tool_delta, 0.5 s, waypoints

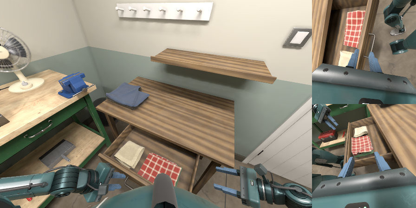R 252 528 165, -78 47 41, 47 1 88, 60. L -151 559 162, 55 80 23, -39 49 -78, 30. Base. Head 3 40. Camera 1371, 0 64 76, 100 0 0

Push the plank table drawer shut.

R500500500 L487547552524500510500 B500500500
